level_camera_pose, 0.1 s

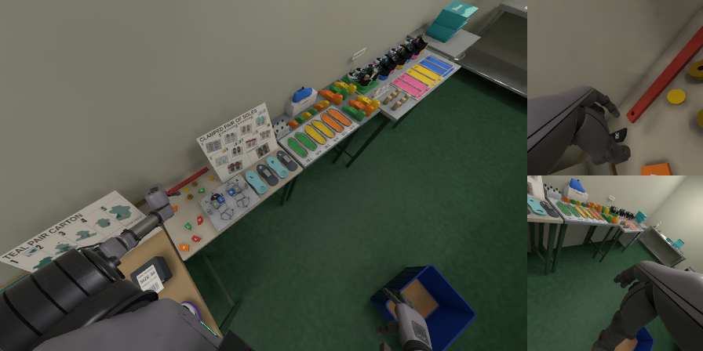R 389 698 -143, 0 100 0, 53 0 85, 96, tips 15 -12 123, 26 105 124, 5 106 125, -16 106 122, -40 102 103. L -538 899 314, -23 97 -11, 54 3 -84, 33, tips 15 -13 125, 23 -79 126, 5 -43 74, -11 -40 66, -27 -37 59. Base. Head 32 64. Camera 957, 0 90 44, 100 0 0
R597674214500600500553500585096t500500500i500500500m500500500r500500500l500500500 L365725328477597489554503416033t500500500i500500500m500500500r500500500l500500500 B500500500 E500500

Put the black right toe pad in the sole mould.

L357730327475596489553504415033i499500500l500500499
